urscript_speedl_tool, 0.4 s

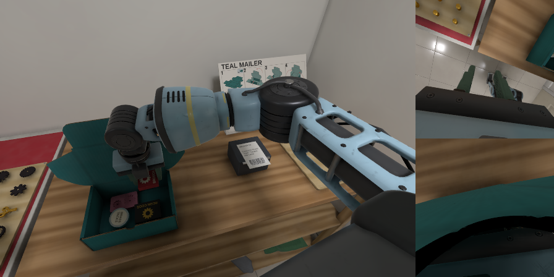R -171 448 331, -4 99 14, 96 -1 28, 54. L -426 427 83, -6 99 14, 91 0 41, 41. Base. Head -24 42. Camera 1362, 0 67 74, 100 0 0

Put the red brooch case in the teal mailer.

speedl(in_tool([0.002, -0.012, 0.002, 0.00, 0.00, 0.02]), a=5) # right
rq_move(135) # right
speedl(in_tool([0.000, 0.000, 0.000, 0.00, 0.00, 0.00]), a=5) # left
rq_move(160) # left
set_base([0.000, 0.000, 0.000])
set_head([0.00, 0.00])
